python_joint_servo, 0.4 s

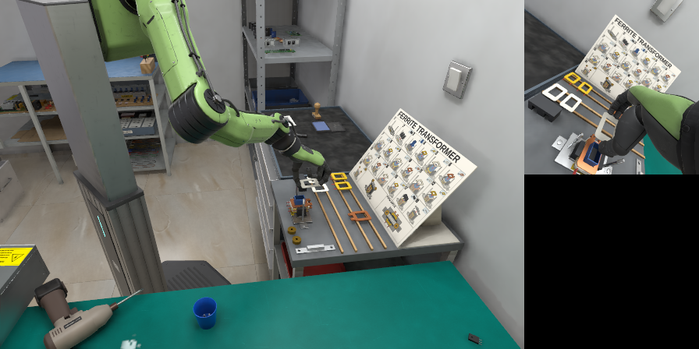R joints -34 50 107 -49 74, 322 -450 963, 4 -6 -100, 80 -60 6, 52, tips 15 13 124, 24 80 125, 7 79 125, -10 38 62. Torso joints 934. Base. Camera -357 -935 1519, 59 60 -54, 71 -70 -1
arm.servo_j([-0.594, 0.869, 1.865, -0.856, 1.298])
arm.gripper.move(0.052)
arm.move_thumb(0.015, 0.013, 0.124)
arm.move_index(0.024, 0.080, 0.125)
arm.move_middle(0.007, 0.079, 0.125)
arm.move_ring(-0.010, 0.038, 0.062)
torso.move(0.934)
base.move(0.000, 0.000, 0.000)

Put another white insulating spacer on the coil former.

arm.servo_j([-0.578, 0.857, 1.861, -0.865, 1.279])
arm.gripper.move(0.037)
arm.move_thumb(0.015, 0.021, 0.124)
arm.move_index(0.024, 0.075, 0.125)
arm.move_middle(0.007, 0.074, 0.124)
base.move(0.001, 0.000, -0.080)
